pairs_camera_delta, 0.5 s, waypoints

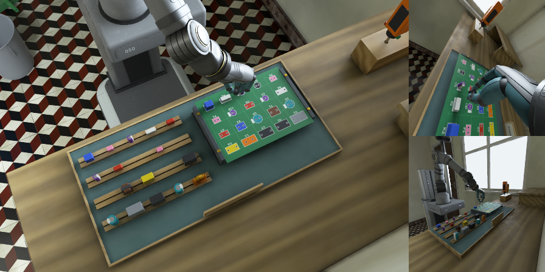R 74 -106 806, -1 38 92, 100 -1 2, 3, tips 13 28 104, 13 49 105, 5 38 53. Base. Camera 796, 1 -38 -92

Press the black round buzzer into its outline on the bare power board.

position x=+57 y=-29 z=+37 rotation rx=+0.1 ry=-9.3 rz=-24.1 grip=-3 thumb thumb_x=+1 thumb_y=+11 thumb_z=-3 index index_x=+2 index_y=-11 index_z=-4 middle middle_x=+0 middle_y=+0 middle_z=+0 | base forward=+0 left=+0 turn_left=+0.0
